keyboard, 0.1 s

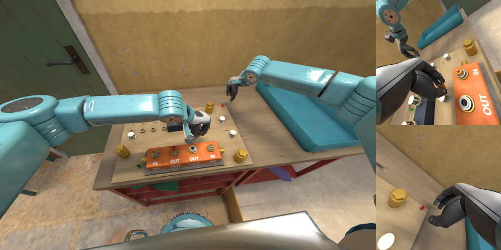R 224 416 529, 0 100 -1, -2 1 100, 30, tips 15 24 124, 24 69 125, 6 69 125. L 46 419 293, 0 100 1, -79 0 -62, 13, tips 16 -32 124, 24 -59 126, 6 -62 125. Base. Head -8 51. Camera 536, 0 78 63, 100 0 0

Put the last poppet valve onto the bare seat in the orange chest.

R> a5 f13 w8 x4 thumb 0 2 -1 index -1 -1 0 L> a6 s11 x13
